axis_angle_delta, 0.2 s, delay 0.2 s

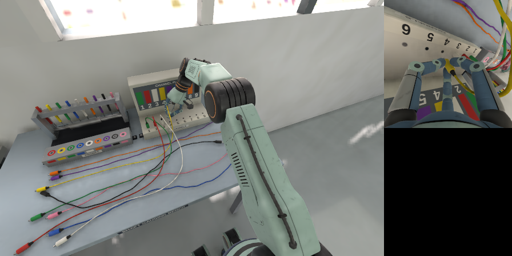R 643 32 94, 2 46 -89, 14 88 46, 10, tips 0 -14 145, 12 6 145, -11 5 145. Base. Camera 47 177 631, 62 -29 -73, -42 -91 0

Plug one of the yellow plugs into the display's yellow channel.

position: -0.8 -0.1 -1.4; rotation: 0.66 -0.62 -0.43 3.5; gripper: 0.0; thumb: 0.0 1.3 -0.7; index: -1.9 -1.0 -1.2; middle: 1.8 -0.9 -1.1
base: 0.0 0.0 0.0
